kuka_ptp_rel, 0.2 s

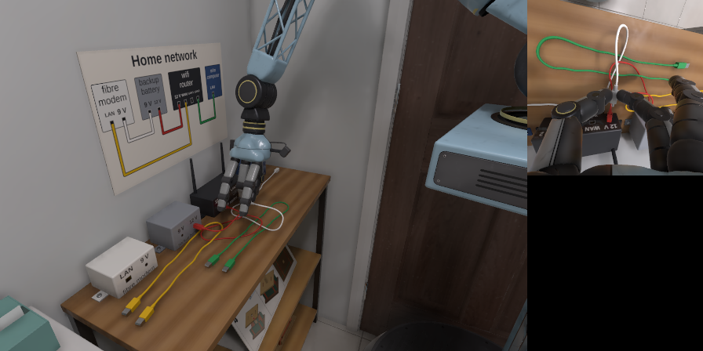R joints -4 45 17 115 5 21 -100, 593 240 76, -7 23 -97, -35 90 24, 5, tips 0 -16 175, 30 95 176, 0 12 177, -30 95 176. Torso joints 552. Camera 54 731 483, 63 -65 -43, -72 -69 -2

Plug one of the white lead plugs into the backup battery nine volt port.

PTP_REL {A1 -4.91, A2 0.72, A3 -0.20, A4 -1.80, A5 0.15, A6 0.01, A7 3.83}
GRIP(0.0)
